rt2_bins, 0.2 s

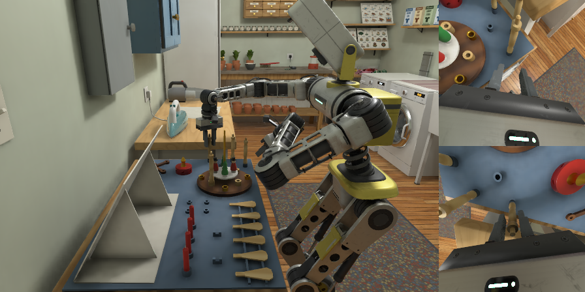R 492 -259 96, 0 0 -100, 87 50 0, 27. L 274 -148 97, 45 -49 -74, -74 -67 0, 33. Base. Camera 461 1005 562, -1 -94 -35, -100 1 0

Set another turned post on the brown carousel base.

0 128 128 128 128 128 128 254 128 128 128 128 128 128 177 128 128 128
